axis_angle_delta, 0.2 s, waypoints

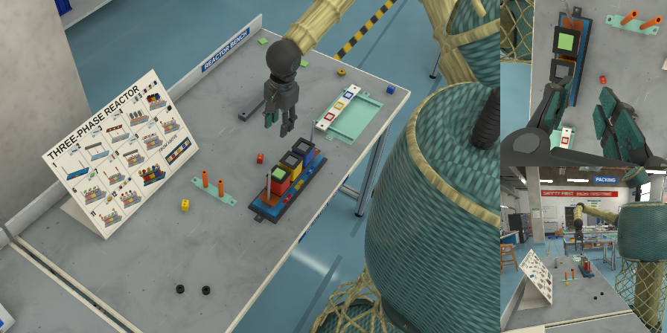R 538 -142 224, 0 0 -100, 99 -13 0, 42. Base. Camera 59 747 1253, 35 -53 -77, -84 -55 0

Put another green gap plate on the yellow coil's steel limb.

position: 0.0 -0.1 0.0; rotation: 0.47 0.10 -0.88 0.2
base: 2.1 -0.1 -5.1
